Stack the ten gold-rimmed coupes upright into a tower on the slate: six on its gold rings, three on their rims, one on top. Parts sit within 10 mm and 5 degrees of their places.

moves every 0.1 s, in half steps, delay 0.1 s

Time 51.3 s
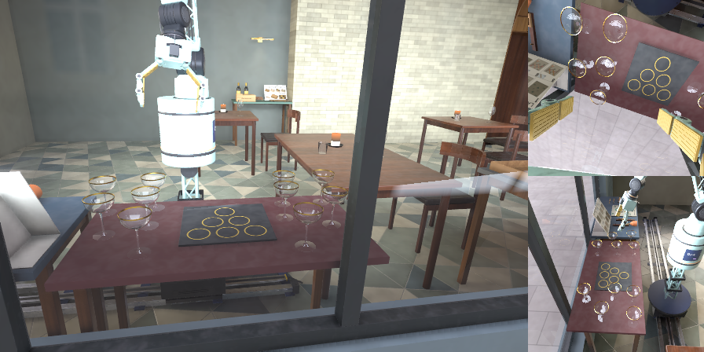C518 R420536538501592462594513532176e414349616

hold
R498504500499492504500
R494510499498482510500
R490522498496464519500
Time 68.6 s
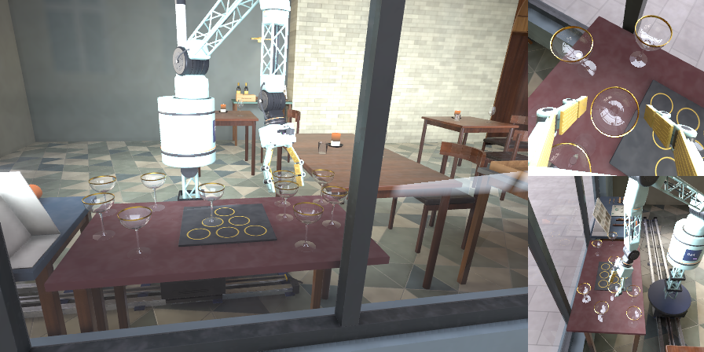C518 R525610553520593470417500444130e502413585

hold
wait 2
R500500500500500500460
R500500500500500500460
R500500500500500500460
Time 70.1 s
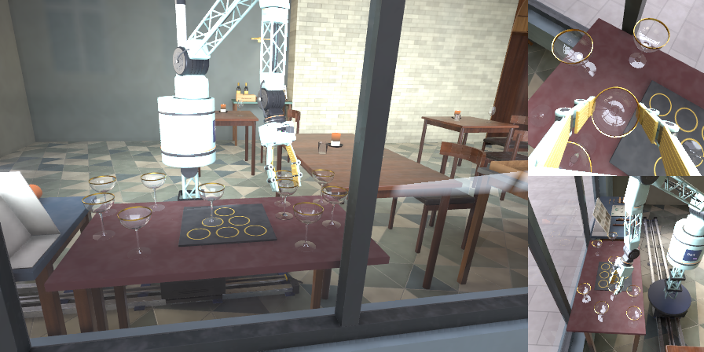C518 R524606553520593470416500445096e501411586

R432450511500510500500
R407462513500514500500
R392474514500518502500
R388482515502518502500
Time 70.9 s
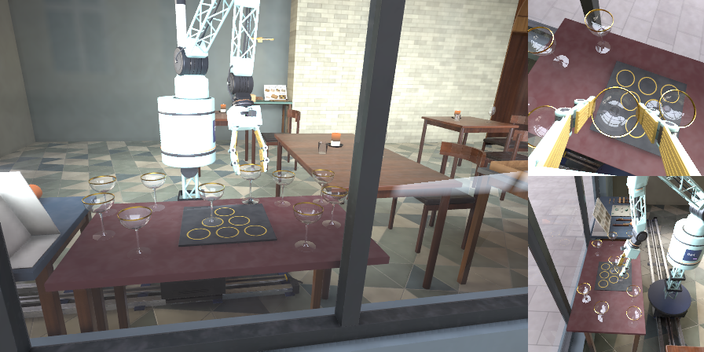C518 R483593560514593466406501466096e478397579

R398500514501522504500
R413516511501520504500
R439534508499514504500
R462546506499508504500
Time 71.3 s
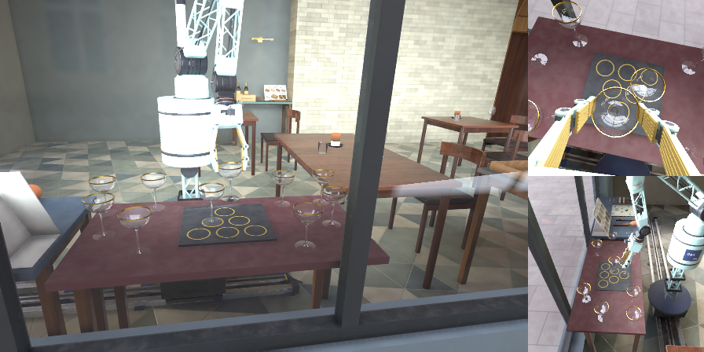C518 R467594562509593465403501477096e470398573

R483540502500506502500
R494528501
R498512502
hold
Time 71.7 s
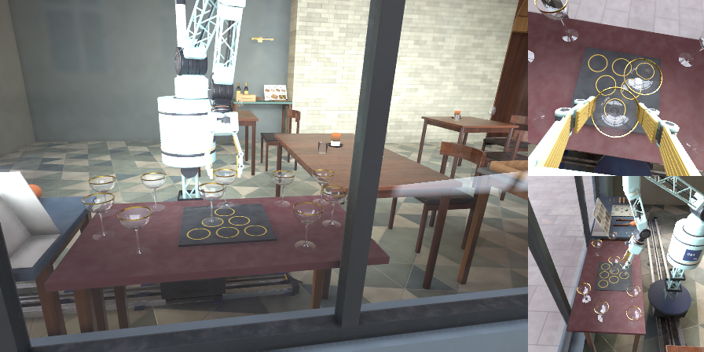C518 R463602562507593465402500480096e471409566

hold
hold
R500506498
R499512496
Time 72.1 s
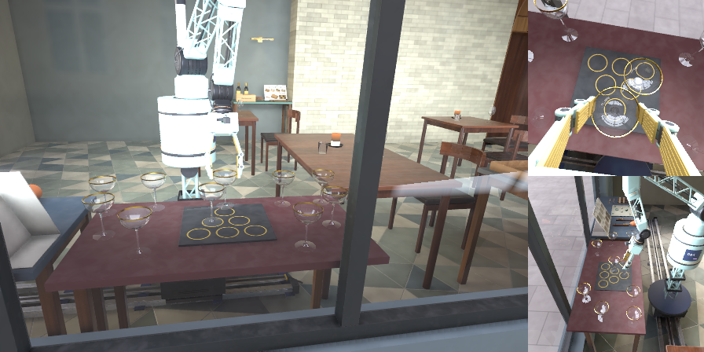C518 R463602562507593465402500480096e471409566

R498516491
R496518491
R497518493
R499516496
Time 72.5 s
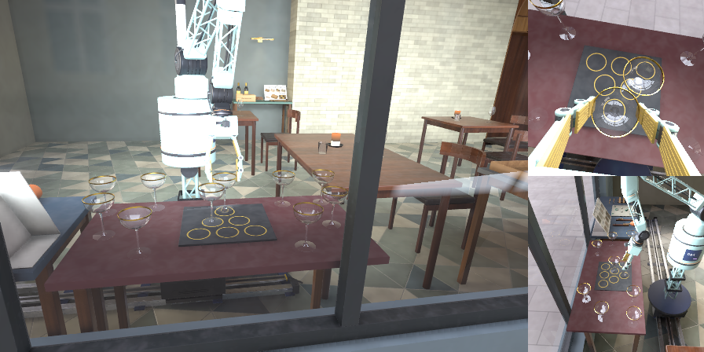C518 R463605561507593465402500480096e471412564

R500510498
R500506500
hold
hold
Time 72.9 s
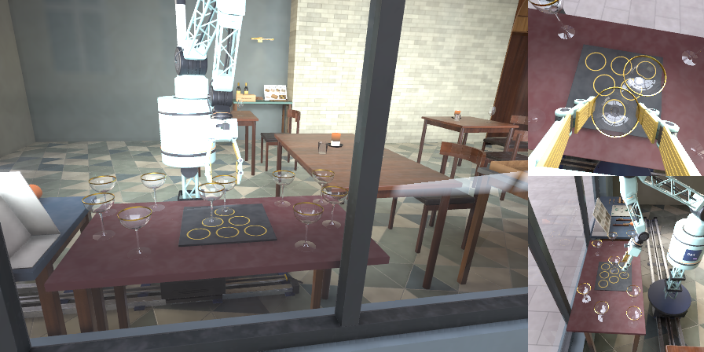C518 R463608560507593465402500480096e471415562

hold
R500500500500500500534
hold
hold
hold
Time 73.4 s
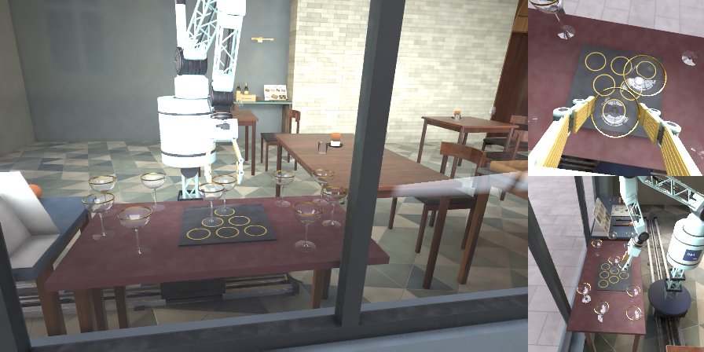C518 R463608560507593465402500480114e471415562

hold
hold
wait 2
R500488500
R504472501500498500500
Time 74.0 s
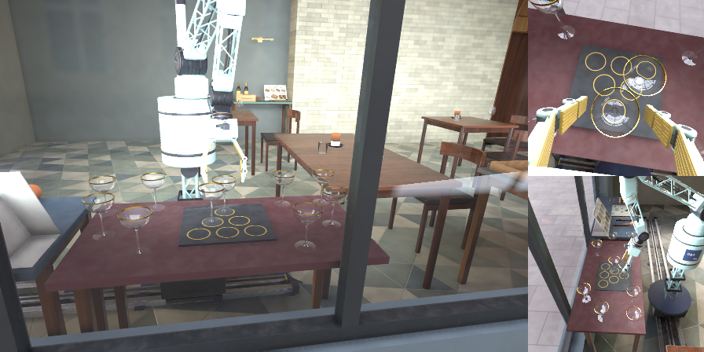C518 R463608560507593465402500480130e471414562

R514448503500494500500
R530432505500488500500
R555432511500482500500
R578446518498478500500
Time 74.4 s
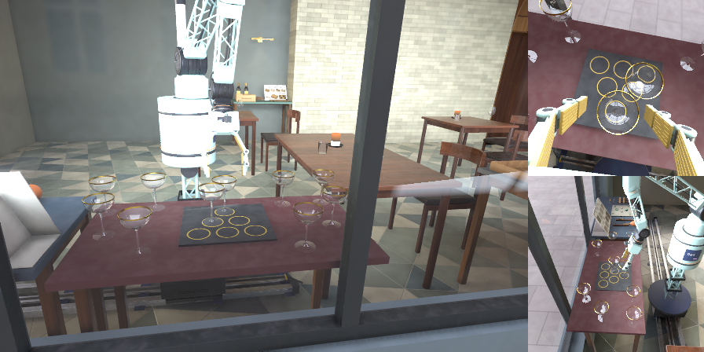C518 R466598561509593465403500476130e470404569

R594466528498474500500
R598478537498470500500
R596482547498468498500
R592486556499468496500
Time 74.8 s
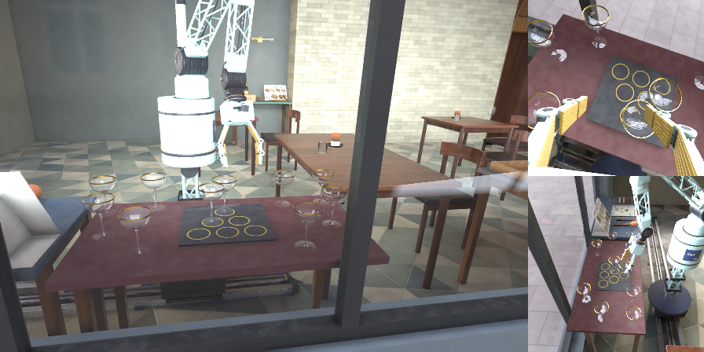C518 R483590566514593465409499459130e480394583

R588486561499468496500
R588486563499468496500
R588488561499468496500
R589492559501470496500
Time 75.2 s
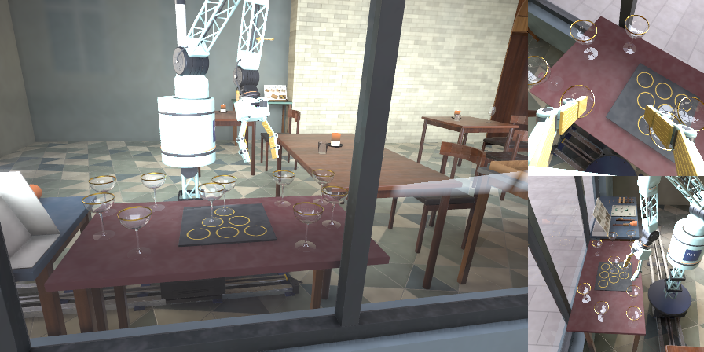C518 R502587578522592468420498440130e492392596

R581504551501474496500
R570518543501478496500
R547536527501484496500
R529544515503490497500
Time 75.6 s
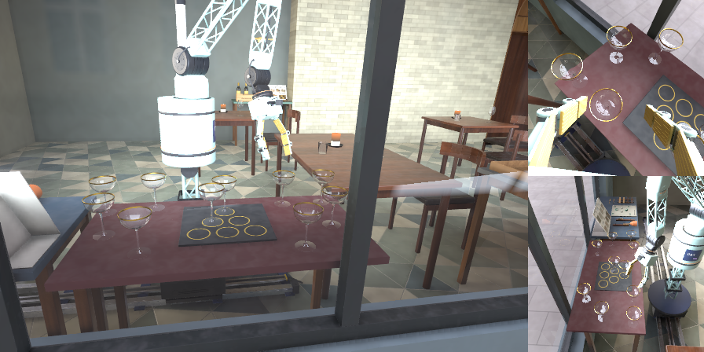C518 R520588590528592472433498426130e505394606

R511538505503494497500
R504524501
R498512500
hold
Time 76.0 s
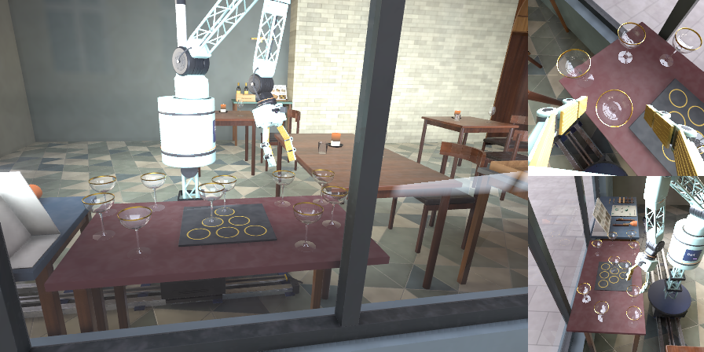C518 R522594591530592473435499424130e508400604

hold
hold
R502512500
R505526497
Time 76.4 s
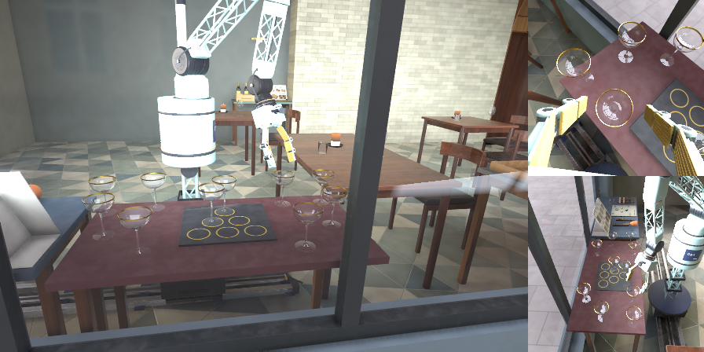C518 R522595591531591474435500424130e508401603

R508544494
R510552492
R510552494
R507542495
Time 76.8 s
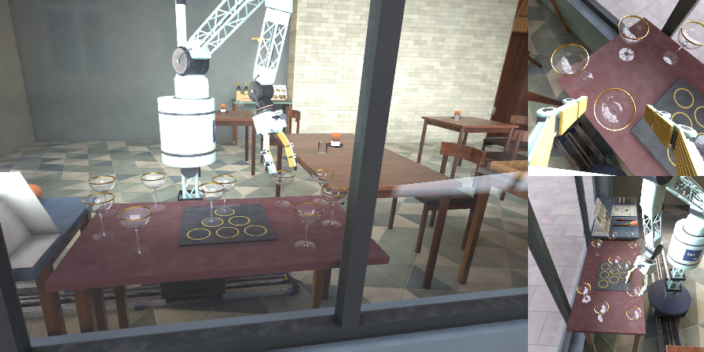C518 R523603590531592474435500424130e512409599

R503528497
R503516497
hold
R500502500
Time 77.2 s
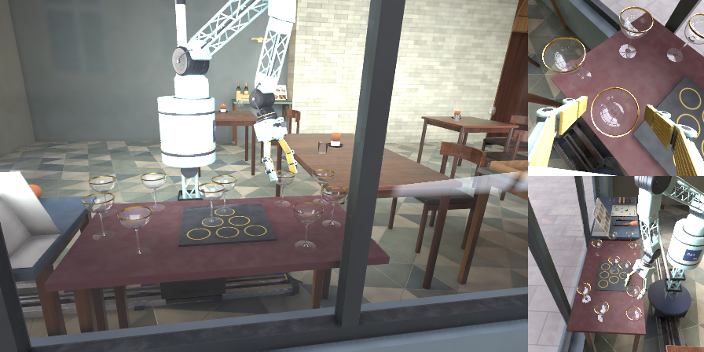C518 R524609589531592474435500424130e516416597

hold
hold
R500500500500500500460
R500500500500500500460
R500500500500500500460
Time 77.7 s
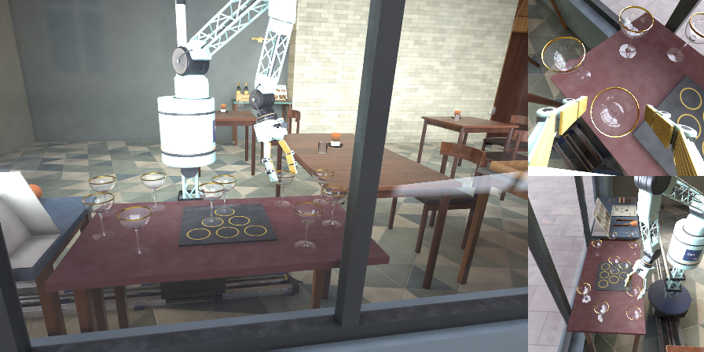C518 R524609589531591474435500424125e516416596

R500500500500500500468
hold
hold
hold
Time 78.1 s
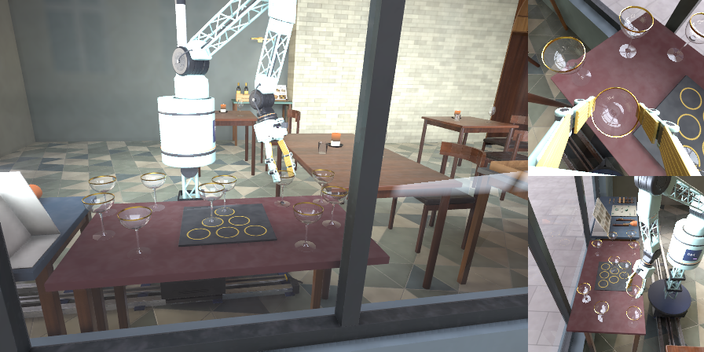C518 R524609589531591474435500424097e516416596

hold
R500490498500498500500
R499478494500496500500
R492460480500496500500
R486450462500494500500
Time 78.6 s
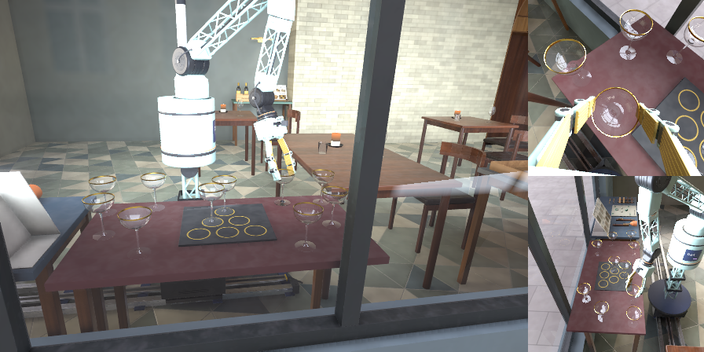C518 R524605587531591474437499422096e512412596

R476456433500492498500
R468470408502490498500
R456486396502488498500
R450492396500484500500
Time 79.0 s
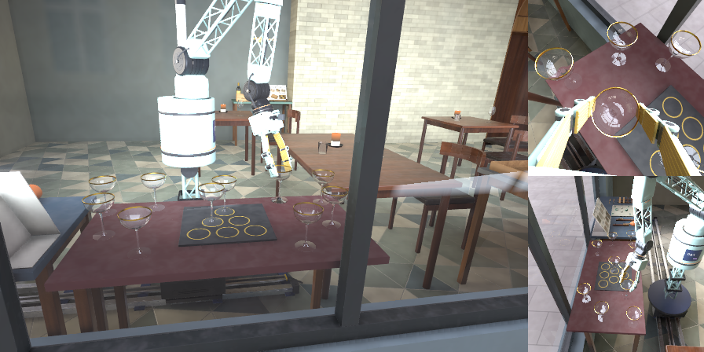C518 R518599571533592478443501418096e494403586

R440492402498484498500
R433494407498484500500
R423494415498484500500
R417496422498486500500
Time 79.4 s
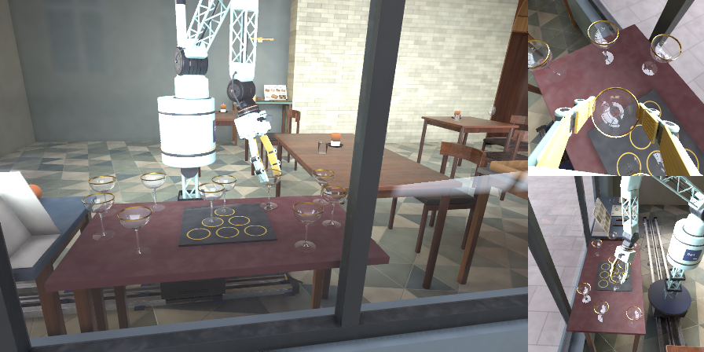C518 R506598554535592481452500412096e477403574

R417500434498490500500
R416504446498494500500
R428510465498498502500
R441518480
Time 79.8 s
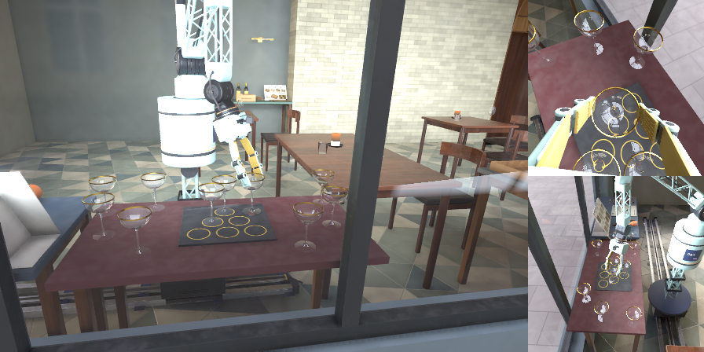C518 R488599541538591484459501409096e453404561

R463518493
R478514499500500502500
hold
R498502502
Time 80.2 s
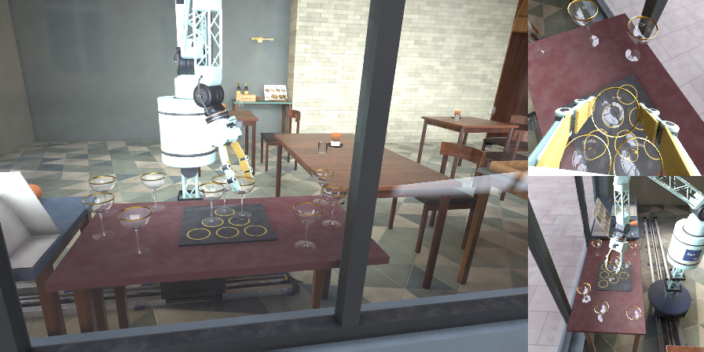C518 R482602540537591483459500409096e449407558

hold
hold
R498506500500498500500
R496512501
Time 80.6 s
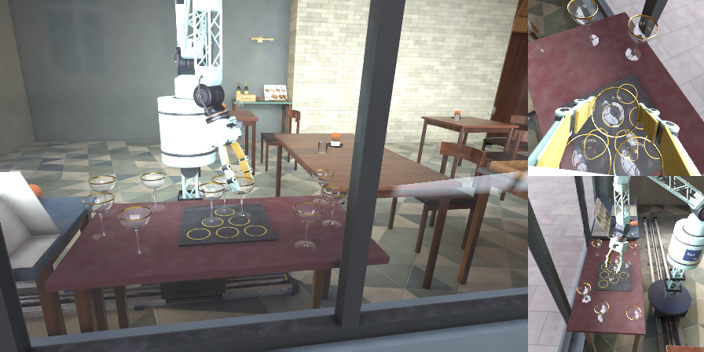C518 R482602540537591483459500409096e449407558

R491516504
R488518506
R491516504
R495516503
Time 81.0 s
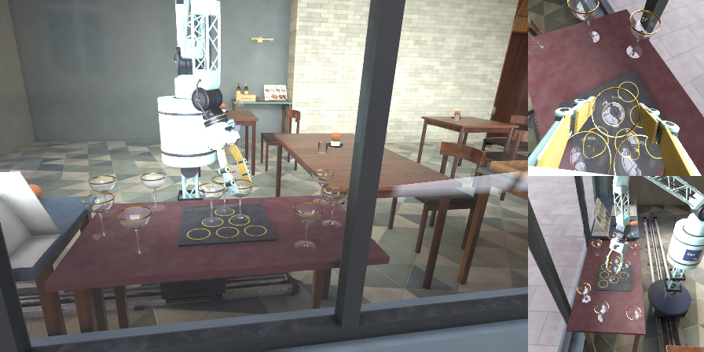C518 R480605541537591483460500408096e448410556

R498512502
hold
R500502500
hold
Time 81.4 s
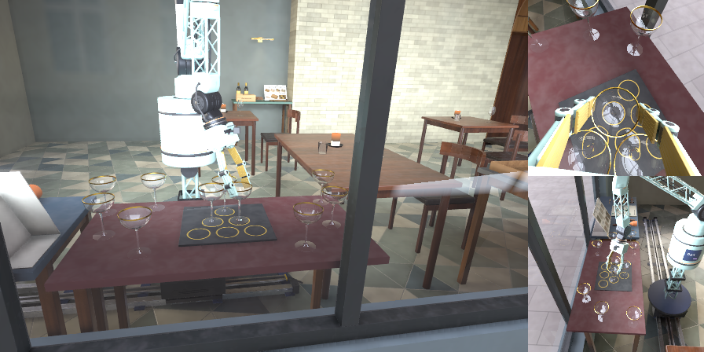C518 R480607541537591484460500408096e448412554

hold
R500502500500500500533
hold
hold
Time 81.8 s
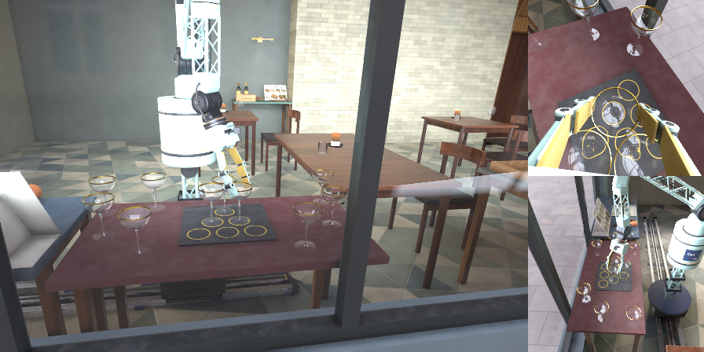C518 R480607541537591483460499408096e449412554

hold
hold
hold
hold
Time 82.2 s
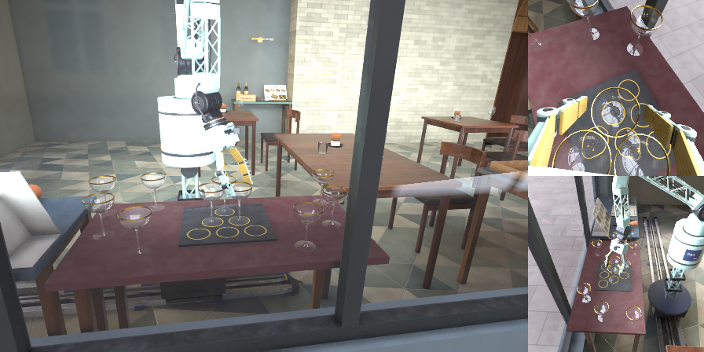C518 R480608541537591483460499408130e449412554

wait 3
R502486498500502500500
R505470497500504500500
R514444493500508498500
R526432483500510498500
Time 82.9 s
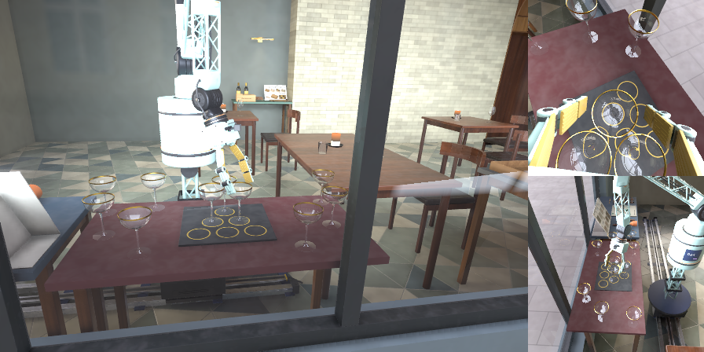C518 R480604540537591482458500409130e449410556

R547434466500514498500
R568448452500516500500
R585468442498518500500
R590478439497522497500
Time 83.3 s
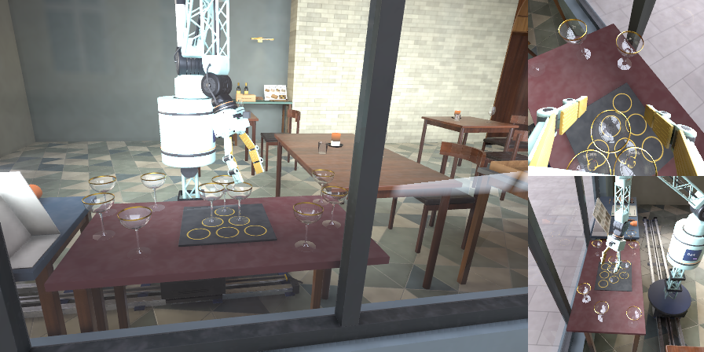C518 R493591531536591478447500415130e456397568

R590484437497524497500
R591486435497524497500
R592486437495524497500
R592486437495526497500
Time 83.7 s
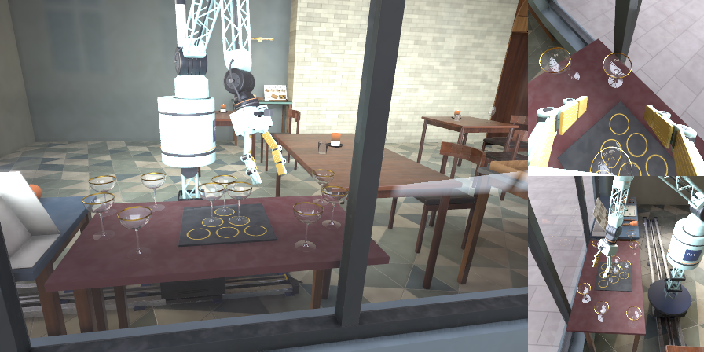C518 R512588518533590472434501425130e468399572

R593488435495524497500
R590490437495522497500
R583502441495520497500
R573514449495516497500
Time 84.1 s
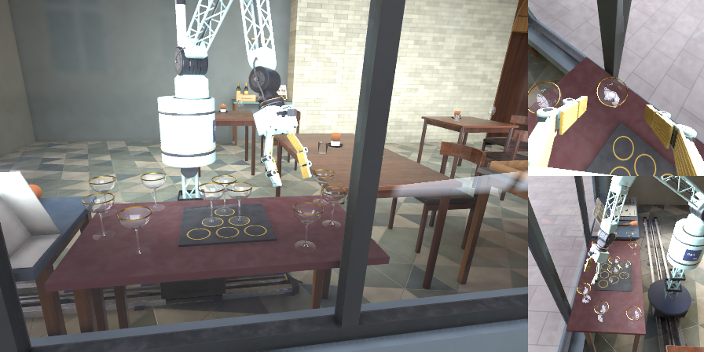C518 R530586506528590466422501437130e480403575

R551534465495512497500
R530544478495508497500
R510540490496506499500
R503526495
